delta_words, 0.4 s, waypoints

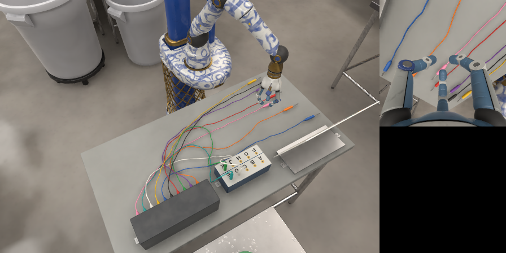R 333 1020 828, -3 98 -18, -62 12 78, 30, tips 0 -23 146, 20 12 146, -20 11 146. Base. Camera 2007, -3 83 56, 100 4 0

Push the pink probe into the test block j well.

R right 26 down 30 away 48 tipaway 6 cw 3 tipright 5 close 1i499500500m501500500 B500500500
